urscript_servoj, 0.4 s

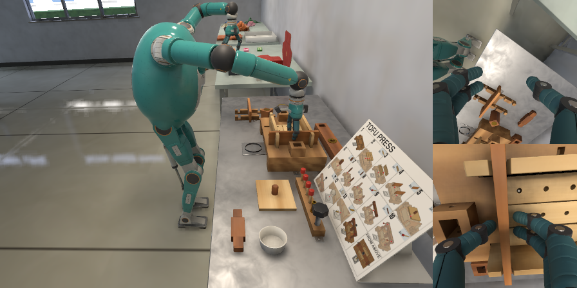R joints 84 65 -94 64 106 -67 -76, 553 -409 861, 2 2 -100, 2 100 3, 23, tips 0 -21 145, 12 19 147, -12 19 146. L joints 78 102 -52 130 -68 92 80, 310 333 1068, 0 0 -100, 86 51 0, 60, tips 0 39 146, 12 -38 147, -12 -38 147. Torso joints 482. Base. Camera 290 -1419 1418, -6 86 -51, 100 4 -5
servoj([1.4740, 1.1304, -1.6455, 1.1152, 1.8588, -1.1705, -1.3185]) # right
rq_move(209) # right
set_thumb([0.000, -0.021, 0.145]) # right
set_index([0.012, 0.019, 0.147]) # right
set_middle([-0.012, 0.019, 0.146]) # right
servoj([1.3529, 1.7827, -0.9077, 2.2637, -1.1937, 1.6027, 1.4013]) # left
rq_move(133) # left
set_thumb([0.000, 0.039, 0.146]) # left
set_index([0.012, -0.038, 0.147]) # left
set_middle([-0.012, -0.038, 0.147]) # left
set_torso([0.482])
set_base([0.000, 0.000, 0.0000])

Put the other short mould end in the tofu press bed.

servoj([1.5322, 1.1783, -1.6297, 1.2036, 1.8369, -1.2272, -1.2915]) # right
rq_move(207) # right
set_thumb([0.000, -0.022, 0.145]) # right
set_index([0.012, 0.020, 0.147]) # right
set_middle([-0.012, 0.020, 0.146]) # right
servoj([1.3518, 1.7823, -0.9086, 2.2625, -1.1943, 1.6023, 1.4001]) # left
rq_move(132) # left
